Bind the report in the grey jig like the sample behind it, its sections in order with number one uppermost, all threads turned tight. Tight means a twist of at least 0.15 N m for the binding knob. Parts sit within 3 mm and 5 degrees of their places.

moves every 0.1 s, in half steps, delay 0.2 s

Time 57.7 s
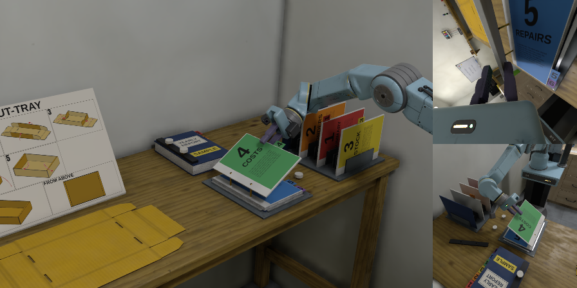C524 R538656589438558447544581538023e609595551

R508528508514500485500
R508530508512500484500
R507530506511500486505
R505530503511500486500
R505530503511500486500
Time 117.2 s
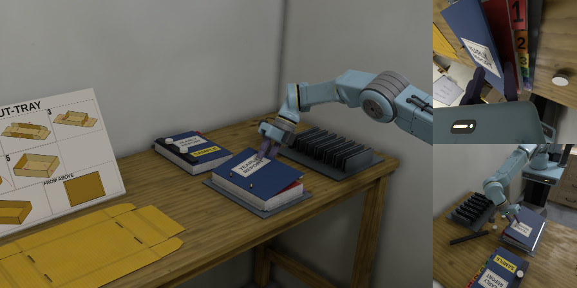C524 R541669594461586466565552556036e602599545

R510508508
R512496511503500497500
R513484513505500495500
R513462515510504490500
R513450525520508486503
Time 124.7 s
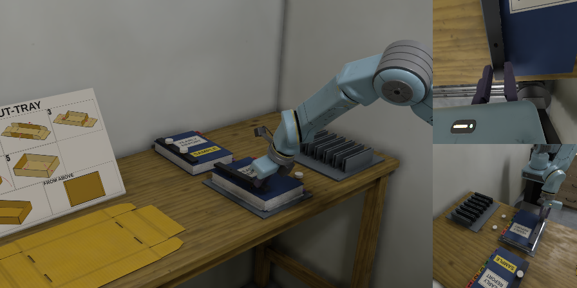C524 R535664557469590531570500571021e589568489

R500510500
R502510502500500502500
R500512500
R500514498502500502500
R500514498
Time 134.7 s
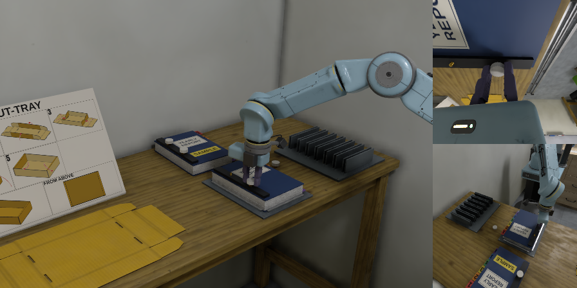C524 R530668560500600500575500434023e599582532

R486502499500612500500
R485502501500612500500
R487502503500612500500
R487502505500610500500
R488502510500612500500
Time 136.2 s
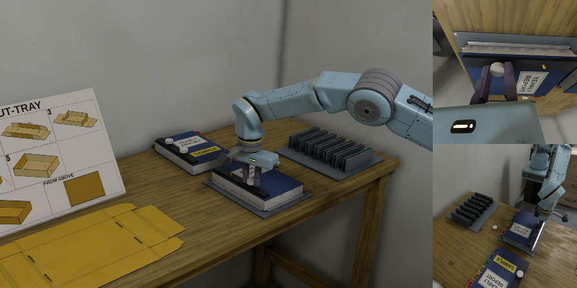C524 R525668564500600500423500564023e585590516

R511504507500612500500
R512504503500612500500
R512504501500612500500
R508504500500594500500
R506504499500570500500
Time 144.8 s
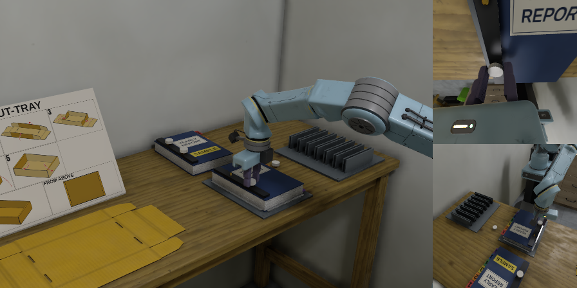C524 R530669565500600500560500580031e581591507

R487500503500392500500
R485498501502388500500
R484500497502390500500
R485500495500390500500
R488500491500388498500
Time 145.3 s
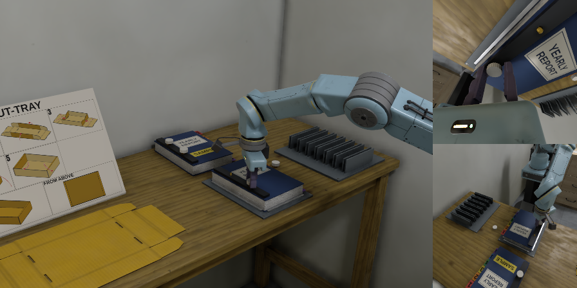C524 R527669566500600500484500599031e584591513

R490502490500388498500
R493500486500390500500
R495500485500390500500
R498498483500388500500
R502500484500390500500
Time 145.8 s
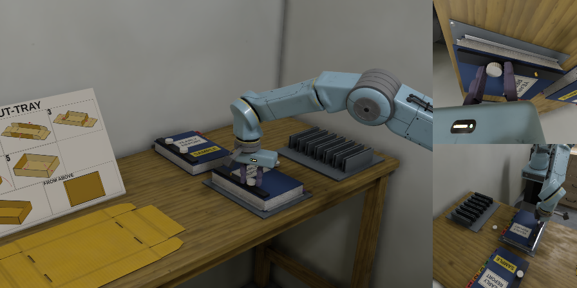C524 R524669564500600500407500536031e586590518

R505500487500390500500
R509500488500388500500
R509500488500388500500
R512500490502390500500
R514500493502390500500
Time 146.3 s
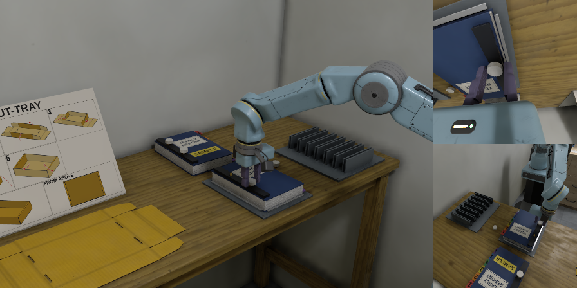C524 R525669559500600500430500428031e590586521

R515498497500388500500
R514500501500388500500
R514502503500390500500
R515500505500392500500
R512500509500392500500
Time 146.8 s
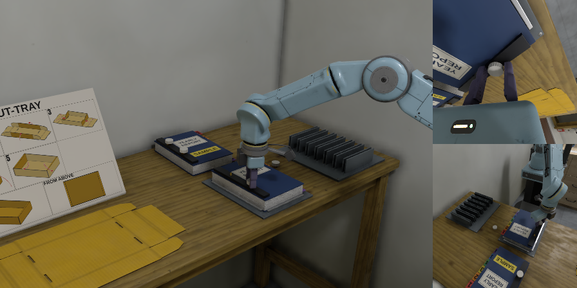C524 R528669558500600500527500404031e595582527

R510498512500394500500
R508500512500396500500
R506502512500394500500e522516538
R503502513500390500500e531532556
R498500516500400500500e525538553
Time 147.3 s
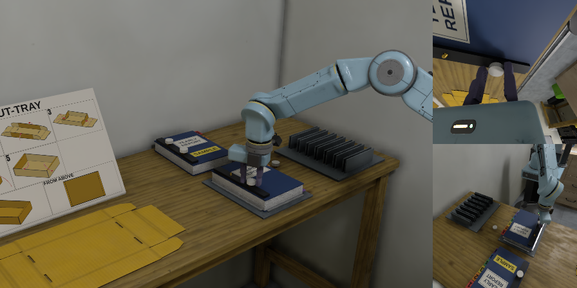C524 R531668561500600500592500461031e600582534

R493498513500424500500e517530533
R493500505500450500488e505520515
R496500501500478500500
hold
R500500500500500500500
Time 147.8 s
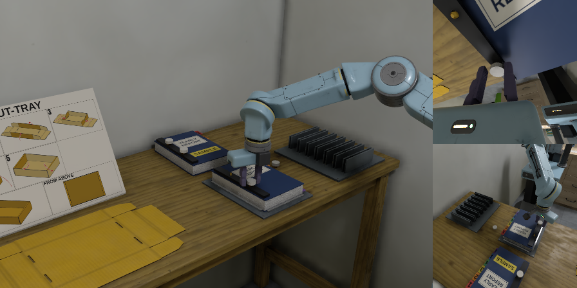C524 R530669563500600500591500541028e605589545

R500500500500500500493
hold
R500500498500512500500
R501500496500532500500
R502500492500560500500e493486486
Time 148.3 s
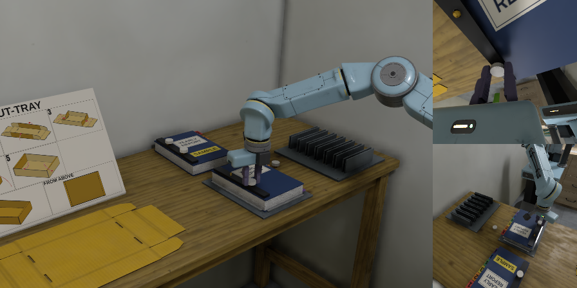C524 R530669563500600500591500542023e605590545

R502502490500586500500e482470463
R499502487500604500500e470462442
R497502487500606500500e469472444
R494500488500606500500
R492502490500606500500
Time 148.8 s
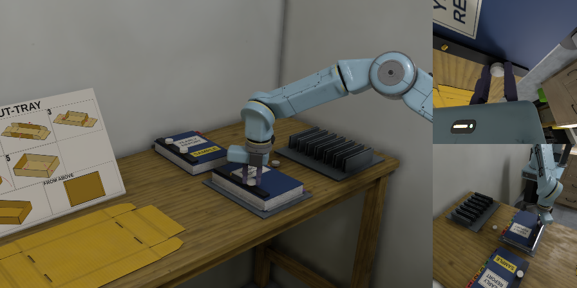C524 R530669561500600500595500470023e601584537

R490502492500606500500
R487502493500608500500
R487502495500608500500
R484502498500610500500
R484502500500612500500
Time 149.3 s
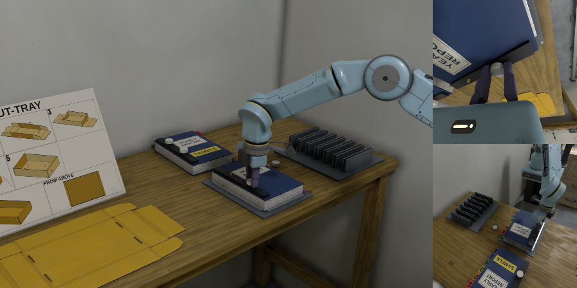C524 R529669559500600500525500403023e596582528

R485502505500610500500
R486502507500608500500
R488502510500610502500
R489502512500610502500
R491502514500612500500
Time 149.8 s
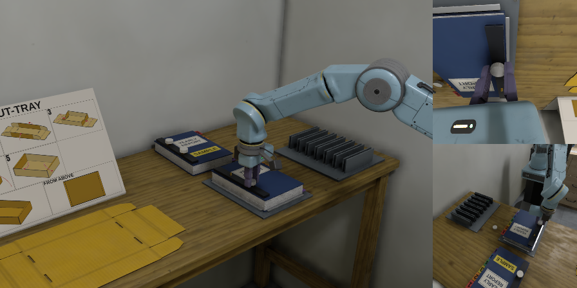C524 R526669560500600500429500430023e591584522

R493502515500612500500
R497502516500610500500
R501502515500610502500
R503502515500610500500
R505502513500610500500
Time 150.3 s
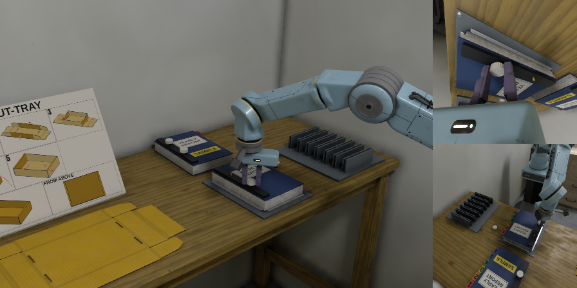C524 R525669562500600500404500527024e587589518

R508502512502610500500
R508502510502612500500
R510502508500612500500
R511502505500612500500
R512502503500612500500
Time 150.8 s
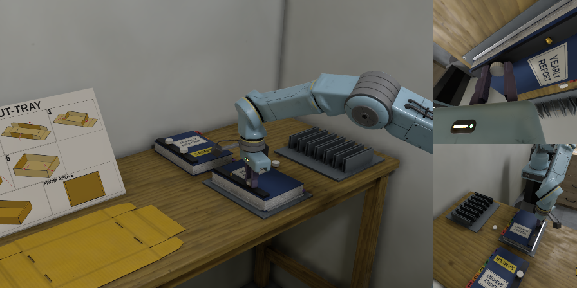C524 R527669565500600500475500597023e584590513

R510502500500604500500
R508502500500582498500
R506502499500556498500
R504502501500530500500
hold
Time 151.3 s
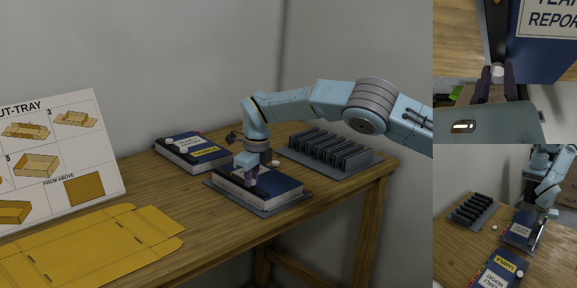C524 R529669564500600500560500580023e581591507

hold
R503502505500498500510
R505502507500494500508
R502502509500476500500
R497500505500452500500
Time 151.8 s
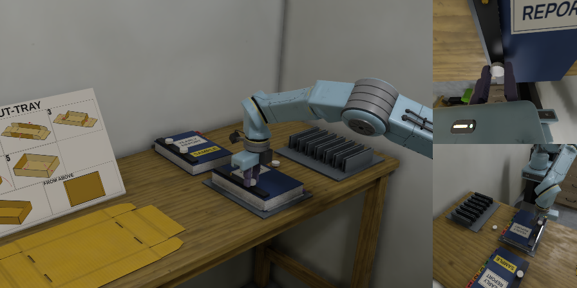C524 R529669564500600500566500575024e581591506

R491500504500422500500
R487500505500400500500
R485500503502392500500
R486500499502390500500
R487500495500390498500
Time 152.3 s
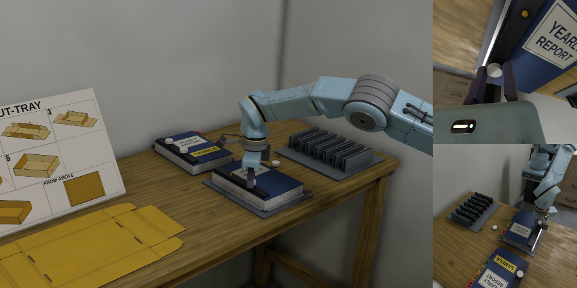C524 R528669566500600500507500600031e583591511

R485502493500388498500
R488502491500390500500
R490500488500390500500
R495500487500388500500
R497500485500388500500
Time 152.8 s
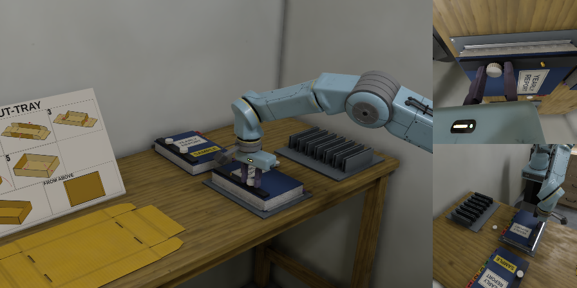C524 R524669564500600500417500556031e585591517

R499498485500390500500
R502498484500388500500
R505500487500390500500
R509500488500390500500
R511500488502390500500
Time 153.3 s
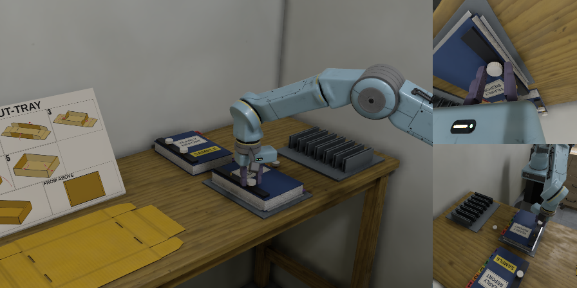C524 R524669560500600500410500456031e588588520

R512500490502390500500
R515500495500390500500
R517500498500388500500
R516500502500388500500
R513500505500390500500
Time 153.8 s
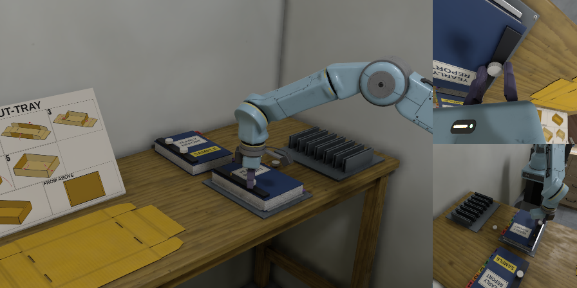C524 R527669558500600500493500400031e593583525

R513500507500394500500
R510500508502396500500
R510500512500394500500
R507500514500394500500
R505500513500392500500e526520547
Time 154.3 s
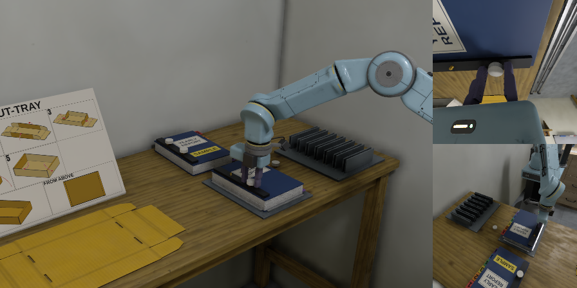C524 R531669560500600500582500442031e599581532

R501500513500392500500e532536560
R497500516500410500500e522538548
R492500508500432500488e509528525
R493500503500460500500e502514509
hold
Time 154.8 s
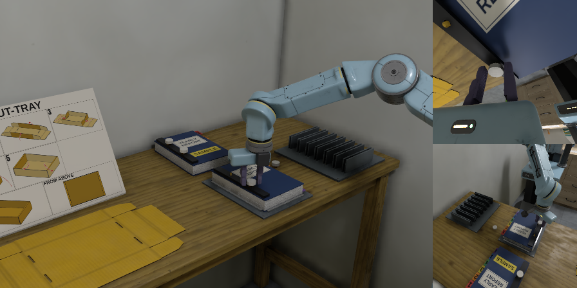C524 R531669563500600500595500531031e605588544

R500500500500500500492
hold
R500500498500520500500
R501500496500544500504
R502502492500572500500e489480477
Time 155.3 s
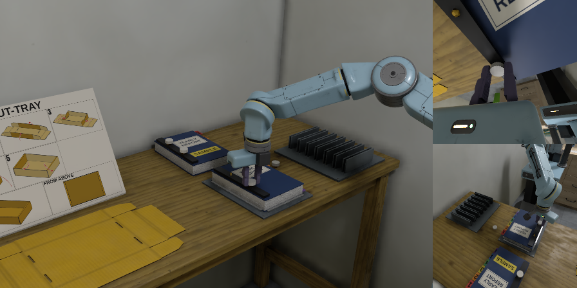C524 R530669563500600500592500540023e605589545

R500502490500594500500e476466454
R498502489500606500500e468466442
R496502489500608500500e472478451
R494502490500606500500
R492502492500604498500
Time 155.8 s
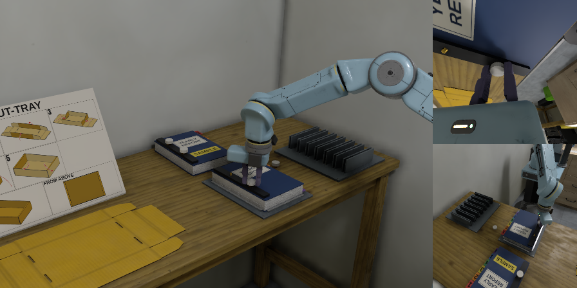C524 R530669561500600500593500462023e601583536

R489502493500606498500
R489502495500608500500
R486502497500610500500
R486502499500612500500
R485502503500612500500
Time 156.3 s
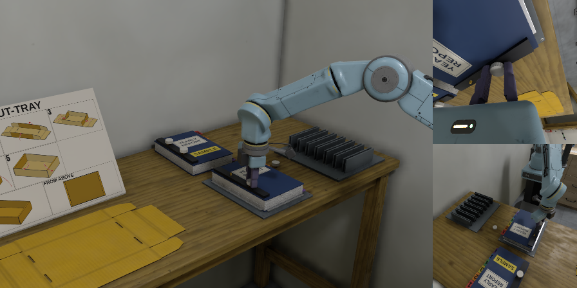C524 R528669559500600500518500402023e596582528

R487502505500610500500
R488502508500610500500
R490502510500610502500
R491502512500610502500
R493502513500612500500
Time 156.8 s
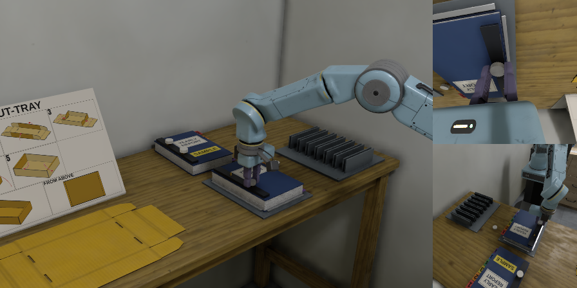C524 R526669560500600500430500429023e590585522

R495502513500610500500
R499502514500608500500
R501502515500610500500
R503502513500610502500
R506502512500610500500
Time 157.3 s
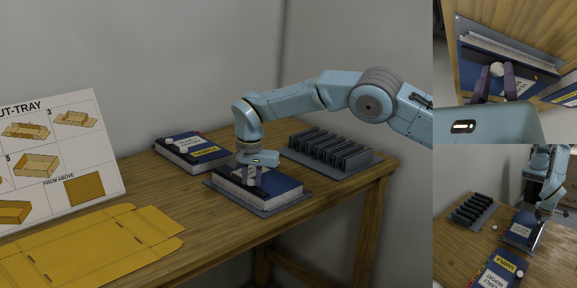C524 R525669563500600500406500535024e587589517

R508502510500610500500
R508502508500610500500
R511502507500612500500
R511502505500612500500
R510502500500610500500
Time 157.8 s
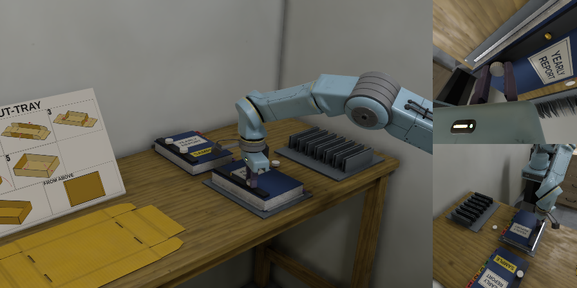C524 R527669565500600500472500596024e584590513

R510502500500598500500
R506502499500574500500
R504502501500546498500
R502502502500518498500
hold
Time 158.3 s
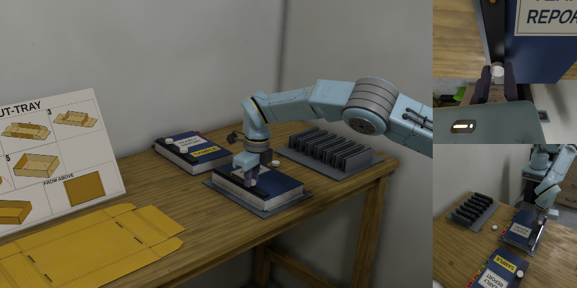C524 R529669564500600500563500578023e581591507

hold
R503502505500500500510
R505502507500496500508
R502502511502476500500
R499502512502452500500
R495502513500422500500
